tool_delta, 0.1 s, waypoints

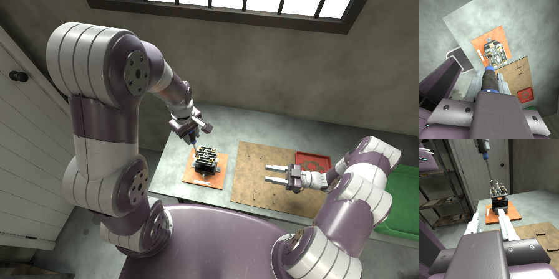R 237 738 320, -98 8 21, 21 -1 98, 40. L -66 581 392, 9 99 6, 72 -10 68, 31. Base. Camera 1718, 0 84 55, 100 0 0

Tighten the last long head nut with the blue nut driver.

R500500501500500500500 L500506502502498521469 B500500500
